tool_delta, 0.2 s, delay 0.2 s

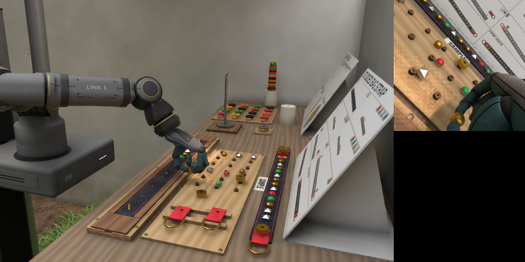R -10 334 770, 0 100 0, 95 0 -32, 4, tips 14 25 91, 15 48 92, 5 37 56. Base. Camera 1140, 0 28 96, 100 -1 0

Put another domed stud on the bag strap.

R542442500500500500496t500504499i500496498m500500501 B500500500
